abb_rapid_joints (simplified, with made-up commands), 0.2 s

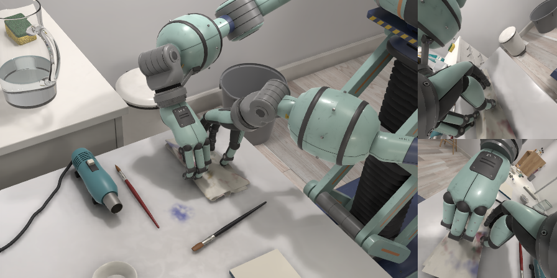R joints 62 15 -47 58 79 -83 -61, 630 -60 19, -1 -1 -100, -1 100 -1, 29, tips 15 26 123, 21 69 125, 4 72 125, -13 68 121. L joints 70 19 -79 85 77 -53 -32, 567 -63 19, 22 -1 -97, -1 100 -1, 36, tips 15 -21 124, 21 -72 125, 4 -72 125, -12 -73 122. Torso joints 275. Camera 1090 647 786, -44 -63 -64, -84 54 5
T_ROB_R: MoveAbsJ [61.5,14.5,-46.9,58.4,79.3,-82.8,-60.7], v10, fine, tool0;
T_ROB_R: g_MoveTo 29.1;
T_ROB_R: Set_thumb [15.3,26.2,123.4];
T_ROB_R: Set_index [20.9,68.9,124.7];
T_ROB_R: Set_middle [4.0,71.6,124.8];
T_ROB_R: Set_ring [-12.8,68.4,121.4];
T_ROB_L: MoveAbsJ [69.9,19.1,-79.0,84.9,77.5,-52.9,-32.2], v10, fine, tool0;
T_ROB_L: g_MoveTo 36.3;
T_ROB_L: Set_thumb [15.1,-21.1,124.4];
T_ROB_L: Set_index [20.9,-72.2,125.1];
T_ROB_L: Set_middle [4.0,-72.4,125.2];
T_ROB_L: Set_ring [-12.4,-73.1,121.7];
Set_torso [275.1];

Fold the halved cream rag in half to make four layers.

T_ROB_R: g_MoveTo 23.6;
T_ROB_R: Set_thumb [15.5,28.8,123.3];
T_ROB_R: Set_index [20.9,66.3,124.4];
T_ROB_R: Set_middle [3.9,69.6,124.8];
T_ROB_R: Set_ring [-12.8,64.9,121.4];
T_ROB_L: MoveAbsJ [70.0,19.0,-79.0,84.8,77.5,-53.0,-32.3], v10, fine, tool0;
T_ROB_L: g_MoveTo 36.1;
T_ROB_L: Set_thumb [14.9,-20.6,124.5];
T_ROB_L: Set_ring [-13.1,-73.0,122.1];
